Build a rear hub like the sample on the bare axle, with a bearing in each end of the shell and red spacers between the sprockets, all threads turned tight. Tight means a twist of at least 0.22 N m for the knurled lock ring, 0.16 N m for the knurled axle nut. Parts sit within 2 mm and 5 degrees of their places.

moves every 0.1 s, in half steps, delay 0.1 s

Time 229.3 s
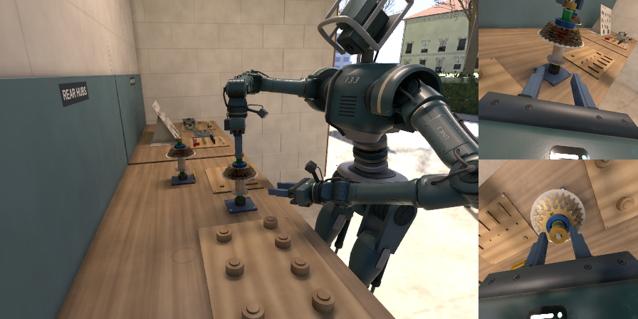C518 R498571477500600499507499400039e511514552 L525592458420516558559500581047e613554372

R500502500500376502500e500506502
R500500500500378502500
R500500500500386502477
R500500500500426500500
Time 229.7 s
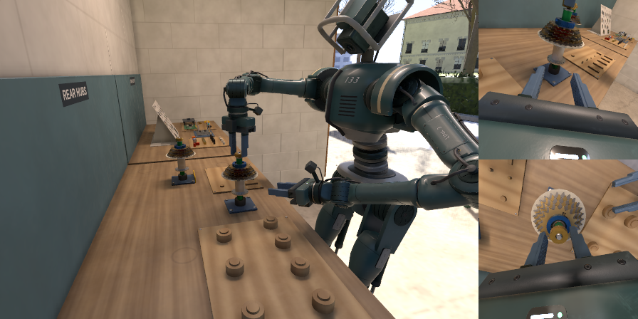C518 R498571477500600499581500442039e510515552 L525592458420516558559500581047e613554372

R500500500500470500500
hold
R498500501500510500500
R498500501500550500500e500490498
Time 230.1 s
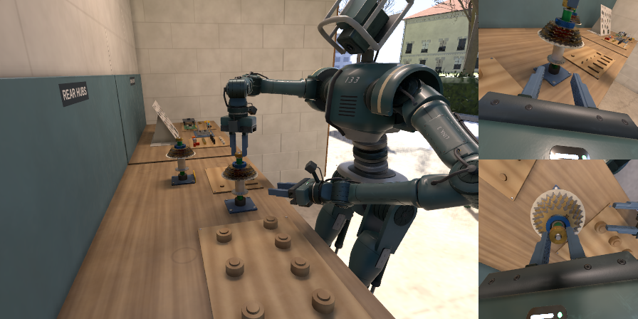C518 R498571477500600499592499462028e510516552 L525592458420516558559500581047e613554372

R498500501500596500500
R498500501500620498500
R498500501500626498500e500494498
R498500501500626498500
